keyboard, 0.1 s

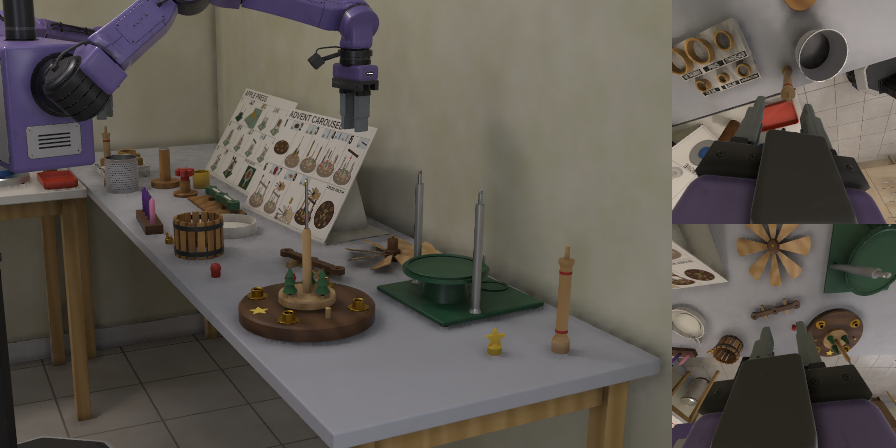R 39 277 1841, 0 100 0, 59 0 -81, 34. L -685 375 2668, 0 100 0, -6 0 -100, 52. Base. Camera 591, 0 26 97, 100 0 0

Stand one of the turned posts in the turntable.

L> d1 f12 s3
